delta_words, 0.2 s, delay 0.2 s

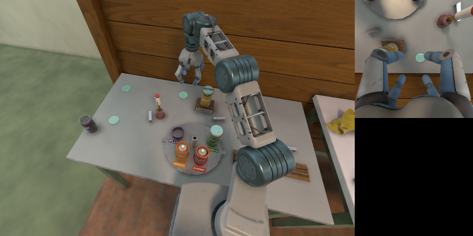R 63 552 639, 0 100 -1, -53 1 85, 74, tips 0 -47 158, 47 0 158, 0 46 158, -46 0 157. Base. Camera 756, 0 82 57, 100 0 0

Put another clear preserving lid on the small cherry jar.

R left 25 down 72 away 55 tipaway 1 close 1t500500500i500500500m500500500r499500500 B500500500
